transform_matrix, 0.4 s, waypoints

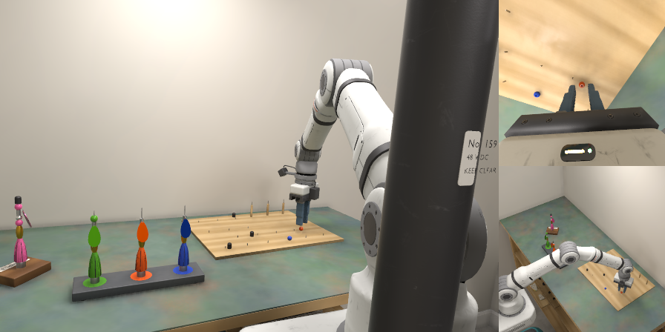R 698 -216 44, 0 0 -100, 56 -83 0, 24. Base. Camera -245 342 376, 92 -36 -15, -35 -93 6
matrix: 0.832 0.555 0.000 0.698 0.555 -0.832 0.000 -0.216 0.000 0.000 -1.000 0.044; gripper: 0.024
base: 0.000 0.000 0.000

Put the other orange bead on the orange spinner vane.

matrix: 0.832 0.555 0.000 0.698 0.555 -0.832 0.000 -0.216 0.000 0.000 -1.000 0.023
